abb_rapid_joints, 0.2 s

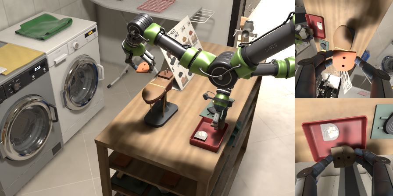R joints -32 -2 90 37 -70 113, 390 49 81, -1 0 -100, 4 -100 -1, 50, tips 0 -34 145, 12 34 147, -12 34 146. L joints 1 37 74 13 -80 -164, 710 157 322, -14 -37 -92, 97 11 -19, 50, tips 0 34 146, 12 -33 146, -12 -33 146. Torso joints 845. Base. Camera 70 1201 1019, 42 -71 -57, -86 -51 -1
T_ROB_R: MoveAbsJ [-32.4,-1.6,90.1,36.7,-70.1,112.8], vmax, fine, tool0;
T_ROB_R: g_MoveTo 50.5;
T_ROB_R: Set_thumb [0.0,-33.7,144.9];
T_ROB_R: Set_index [11.5,33.6,146.5];
T_ROB_R: Set_middle [-11.5,34.1,146.3];
T_ROB_L: MoveAbsJ [1.0,37.3,74.2,13.0,-79.9,-164.1], vmax, fine, tool0;
T_ROB_L: g_MoveTo 49.6;
T_ROB_L: Set_thumb [0.0,33.9,145.7];
T_ROB_L: Set_index [11.5,-32.6,146.4];
T_ROB_L: Set_middle [-11.5,-33.0,146.4];
Set_torso [845.3];
Set_base [0.0,0.0,0.0];

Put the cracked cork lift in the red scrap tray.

T_ROB_R: MoveAbsJ [-32.7,-1.0,83.7,37.7,-65.1,109.1], vmax, fine, tool0;
T_ROB_R: g_MoveTo 35.6;
T_ROB_R: Set_thumb [0.0,-22.7,142.8];
T_ROB_R: Set_index [11.5,24.9,144.5];
T_ROB_R: Set_middle [-11.5,25.4,144.7];
T_ROB_L: g_MoveTo 34.6;
T_ROB_L: Set_thumb [0.0,23.2,144.1];
T_ROB_L: Set_index [11.5,-24.5,145.5];
T_ROB_L: Set_middle [-11.5,-23.6,144.7];
Set_base [-0.1,0.0,0.0];
